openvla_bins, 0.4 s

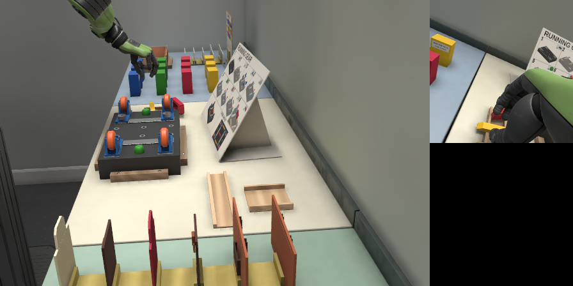R -243 -249 1688, 16 84 52, 98 -9 -15, 20, tips 15 29 124, 24 64 125, 6 64 125, -10 40 66. Base. Camera 566, -3 -92 -39

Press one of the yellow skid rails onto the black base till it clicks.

141 175 115 102 84 117 53 128 128 128 128 129 128 128 128 128 128 128 128 128 128 128
